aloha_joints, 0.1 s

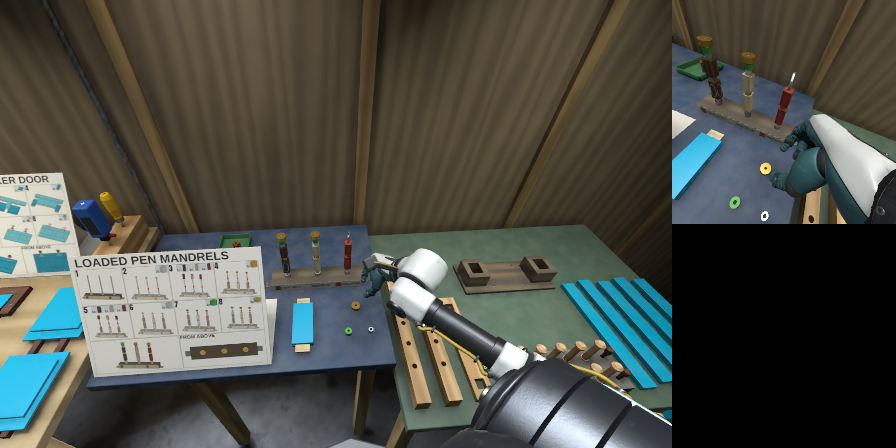R joints -16 42 113 25 -52 57, 418 -378 922, 18 33 -93, 88 -48 0, 18, tips 15 23 124, 15 70 126, 6 44 74, -10 40 66, -22 39 59. Torso joints 447. Base. Head -33 41. Camera 60 -52 1557, 63 -41 -66, -55 -84 0
[-0.279, 0.739, 1.981, 0.431, -0.906, 0.995, 0.19, 0.015, 0.023, 0.124, 0.015, 0.070, 0.126, 0.006, 0.044, 0.074, -0.010, 0.040, 0.066, -0.022, 0.039, 0.059, 0.447, 0.000, 0.000, 0.000, -0.582, 0.722]

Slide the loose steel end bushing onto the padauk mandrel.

[-0.397, 0.674, 1.965, 0.342, -0.791, 0.997, 0.20, 0.015, 0.023, 0.124, 0.015, 0.070, 0.126, 0.006, 0.044, 0.074, -0.010, 0.041, 0.066, -0.021, 0.039, 0.059, 0.447, 0.000, 0.000, 0.000, -0.582, 0.722]
